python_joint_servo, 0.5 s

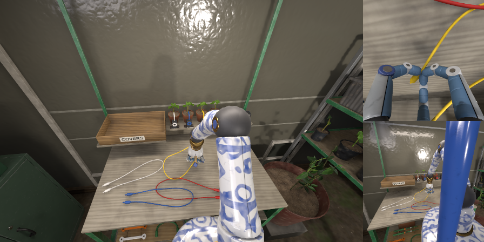R joints 6 38 9 107 -17 27 -33, 552 6 70, 16 -3 -99, 64 76 8, 1, tips 0 -14 132, 5 2 133, -5 3 134. Torso joints 578. Base. Camera 26 142 794, 78 -8 -62, -10 -99 0
arm.servo_j([0.099, 0.667, 0.163, 1.868, -0.305, 0.467, -0.577])
arm.gripper.move(0.001)
arm.move_thumb(0.000, -0.014, 0.132)
arm.move_index(0.005, 0.002, 0.133)
arm.move_middle(-0.005, 0.003, 0.134)
torso.move(0.578)
base.move(0.000, 0.000, 0.000)

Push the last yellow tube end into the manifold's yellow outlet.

arm.servo_j([0.161, 0.548, 0.219, 1.849, -0.286, 0.619, -0.676])
arm.gripper.move(0.003)
arm.move_thumb(0.000, -0.003, 0.125)
arm.move_index(-0.012, -0.006, 0.119)
arm.move_middle(0.011, -0.006, 0.119)
